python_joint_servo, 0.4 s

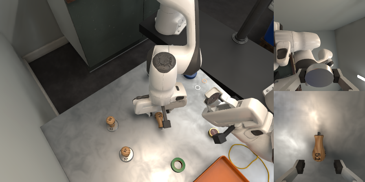R joints 22 26 14 121 -6 24 -16, 546 7 55, 9 14 -99, 82 -57 -1, 60. L joints -6 8 7 153 112 109 110, 471 143 255, 20 -88 44, -9 43 90, 50. Camera 823 163 796, -33 -34 -88, -71 70 0
right.servo_j([0.392, 0.460, 0.241, 2.116, -0.101, 0.425, -0.279])
right.gripper.move(0.060)
left.servo_j([-0.103, 0.142, 0.124, 2.662, 1.947, 1.900, 1.919])
left.gripper.move(0.050)

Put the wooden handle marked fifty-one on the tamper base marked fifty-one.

right.servo_j([0.409, 0.512, 0.224, 2.105, -0.115, 0.382, -0.265])
left.servo_j([-0.103, 0.140, 0.124, 2.663, 1.947, 1.900, 1.920])
left.gripper.move(0.040)
